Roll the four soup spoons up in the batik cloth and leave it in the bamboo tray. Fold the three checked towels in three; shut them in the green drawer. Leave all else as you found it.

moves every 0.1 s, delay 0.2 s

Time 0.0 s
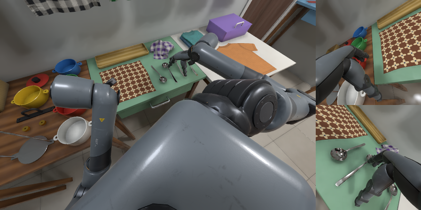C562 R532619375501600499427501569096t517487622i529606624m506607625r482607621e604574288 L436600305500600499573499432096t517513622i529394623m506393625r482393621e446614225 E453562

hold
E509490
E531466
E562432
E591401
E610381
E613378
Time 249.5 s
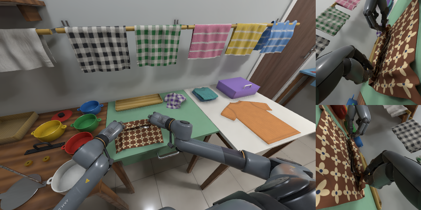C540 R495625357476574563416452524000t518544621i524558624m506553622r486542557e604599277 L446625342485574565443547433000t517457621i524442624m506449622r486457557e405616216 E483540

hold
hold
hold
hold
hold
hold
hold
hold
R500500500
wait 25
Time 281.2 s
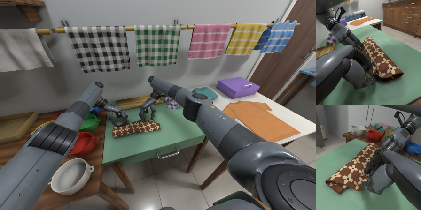C540 R488628370506590457406491467030t517524624i526570625m506570624r487541566e537566323 L442628357519590461403510476030t517476624i526430625m506429625r487460566e428568290 E483540

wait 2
R499494502504501501500t500495500i500504500m500505500 L499494503503499501500t500505500i500496500m500496500
R499488505507503501500t500497500i500502500m500503500 L499489506506498503500t500503500i500498500m500498500
R500483504509506501500t500493500i501507500m500507500 L498485504508495504500t500507500i501493500m500493500
R500482501510509501500t500498500i500502500m500502500 L500483502509491505500t500502500i500498500m500498500
R501484498510512500500t500493500i501506500m500506500e548483499 L500485498508488505500t500506500i501494500m500494500
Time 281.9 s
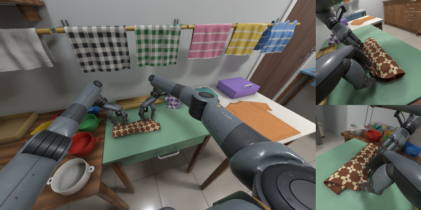C540 R488626371505592462406492468035t517521624i526573625m506573625r487541567e545564324 L441626358517592465404508475036t517479624i526427625m506427625r487460566e422574286 E483540

R501487496508513499500t500498500i500501500m500502500e542482495 L502488496506487504500t500502500i500498500m500499500
R501489494507514500500t500493500i501506500m500506500e537482494 L503489494505486504500t500507500i501493500m500494500
R501490492506515500500t500498500i500502500m500501500e535483492 L503490493506486504500t500502500i500498500m500499500
R501491491506515499500t500493500i501507500m500506500 L503492492506486504500t500506500i501494500m500494500
R500492491507514499500t500498500i500502500m500502500 L503493492505486504500t500502500i500499500m500498500
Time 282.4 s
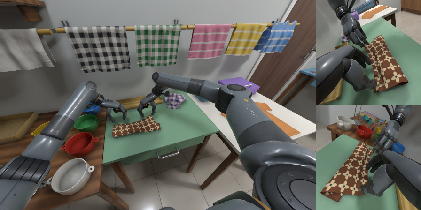C540 R487618371499597478401496488048t516515624i526579625m506579625r487541567e568555324 L442618358513597481411503455048t516486624i527421625m506421625r487460566e407586273 E483540

R500494490507514499500t500494500i501506500m500507500 L504494491505485504500t500507500i501494500m500493500
R500496490506514500500t500498500i500502500m500502500 L504496491505486504500t500502500i500498500m500498500
R500498490505514500500t500494500i501506500m500506500 L504498492504486503500t500506500i501494500m500494500
R500499491505515499500t500498500i500502500m500502500 L504499492504485503500t500503500i500498500m500498500
R500500492503515499500t500495500i500504500m500504500 L504499492503485502500t500505500i500496500m500495500
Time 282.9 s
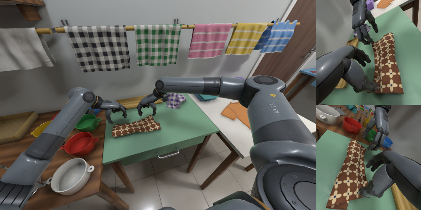C540 R488614367496599490401498515062t516508624i527586625m506586625r487541567e582546319 L443615354508599494426502433062t516492624i527414625m506414625r487460566e400593261 E483540

R499500491501515499500 L504500492501485501500m500497500
R499500491501516499500i500503500m500503500 L504500493500485501500t501503500i500497500m500497500
R499500491501516499500t501497500i500503500m500503500e506494496 L505500493500484502500t501503500i500497500m500498500
R499500491501516499500e503498498 L505500492500484502500m500498500
R499500491501516499500t500498500i500502500m500502500 L505501491501485501500t500502500i500498500m500498500
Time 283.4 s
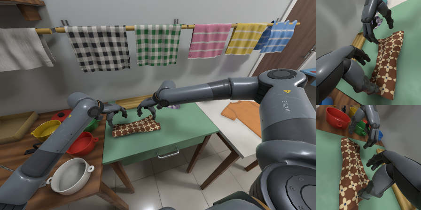C540 R487614363497600497410498543072t516502624i528591625m506591625r487541567e587540315 L445614350505600500448503415072t516498624i528409625m506409625r487460566e398598253 E483540

R499501490501516499500 L505502492501485501500
R498501491501516499500t500498500i500501500m500502500 L505502492500485502500t500501500i500498500m500498500
R498501492501515499500t500499500i500501500 L505501492500485502500i500499500
R499501492501513500500 L505502493500487501500
R499501493501509500500 L503501494500491501500
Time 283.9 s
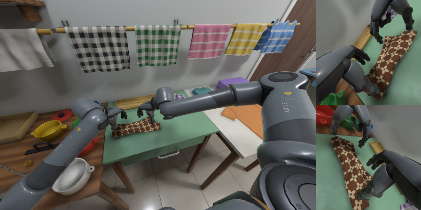C540 R487615358498600500426499567078t517499624i528594625m506594625r487541567e588542315 L448615346502600502475502403078t517501624i528406625m506406625r487460566e400602250 E483540

R499500496501506500500 L503501496500494501500
R500500498500503500500
L500500499500499500500
hold
R500500500
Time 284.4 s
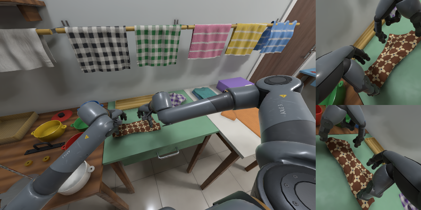C540 R486615355498600502438497578079t517499624i528594625m506595625r487541567e588545315 L449616343500600502491502400079t517501624i528406625m506405625r487460566e402605249 E483540

Rt500499500i500501500m500501500 L500501500t500501500i500499500m500499500
R498502500 L501502501
R496504500500501499500 L501504502500499500500
R496505500t500498500i500502500m500502500 L501504502t500502500i500498500m500498500
R496504500500501500500 L501505501500499500500
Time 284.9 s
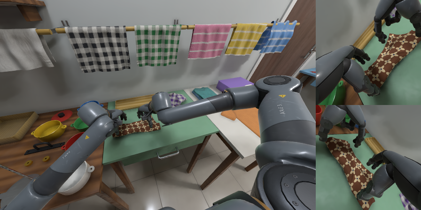C540 R486616355498600502438498578081t517498624i528595625m506596625r487541567e588545315 L449616343500600502491502400081t517502624i528405625m506404625r487460566e402605249 E483540

R497504500 L502504501500499500500
R497504500500501500500 L502504501500499500500
R497505500500501500500 L501504501500499500500
R496505500500501500500t500498500i500502500m500502500 L501505501t500502500i500498500m500498500
R497505500500501500500 L501505501500499500500
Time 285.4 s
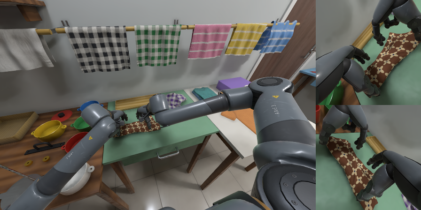C540 R484618355499600502439498580085t516496624i528597625m506597625r487541567e585547317 L450619344500600502493502400085t517504624i528403625m506403625r487460566e403606249 E483540

R498505499500501500500i500501500 L501505501
R498505499500501500500 L501505501500499500500
R497505500500501500500 L501505500500499500500
R497505500500501500500 L501505500500499500500
R498505500 L501505501500499500500
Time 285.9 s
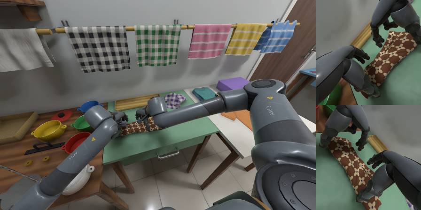C540 R482621355499600501441498581089t516494624i528599625m506599625r487541567e583549318 L450622345500600502495502400089t517506624i528401625m506401625r487460566e404606249 E483540

R499505499 L501505501
R499505499500501501500 L500506500
R498505499e498502501 L500506500
R498505500e498500502 L500505500
R499505500 L501505500
